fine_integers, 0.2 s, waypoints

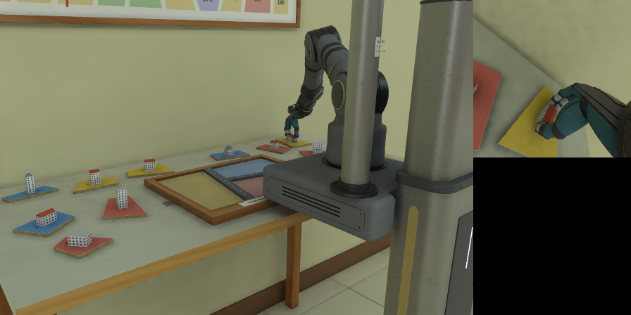R 578 -313 24, 0 0 -100, 96 -27 0, 37, tips 13 15 105, 18 64 105, 3 65 105. Base. Camera -526 796 378, 76 -59 -27, -61 -79 0
57789,-31337,2432,-25007,-18963,56,3667,1285,1508,10452,1771,6385,10549,348,6486,10524,0,0,0

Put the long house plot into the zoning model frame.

57792,-31327,2237,-24948,-19057,25,2911,1285,1909,10452,1771,5786,10549,348,5986,10524,87,12,-10
